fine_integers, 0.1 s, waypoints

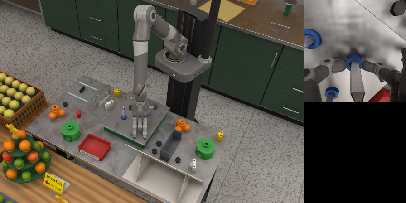R 503 131 80, 5 4 -100, 70 71 6, 30, tips 0 -30 158, 30 107 171, 0 23 160, -30 100 173. Base. Camera 1387 1015 1572, -52 -46 -72, -70 72 4
50263,13057,8035,11839,28794,896,2951,0,-2957,15792,3034,10667,17091,0,2324,16012,-3034,9987,17338,0,0,0

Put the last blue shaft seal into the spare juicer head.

50214,13023,7694,11820,28774,871,1586,0,-2697,15676,3034,10637,17109,0,1831,15820,-3034,9989,17334,1,-1,4
